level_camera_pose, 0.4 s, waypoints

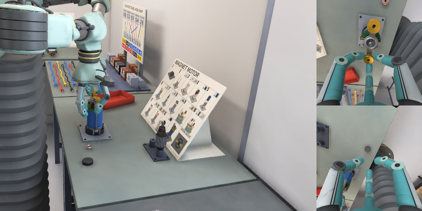R -179 377 913, 0 100 0, -98 0 -20, 30, tips 0 -23 147, 20 11 147, -19 11 146. L -217 412 1193, 0 100 1, -54 1 -84, 24, tips 0 19 146, 18 -11 146, -17 -10 147. Base. Camera 1378, 3 36 93, 100 -8 0
R455594478500600500402500480030t500500500i500500500m500500500 L446603548500600501446501416024t500500500i500500500m500500500 B500500500

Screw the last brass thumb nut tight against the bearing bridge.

Rt500501499m501500500 L446604548500600501446501416026t500502499i501500500m500500499
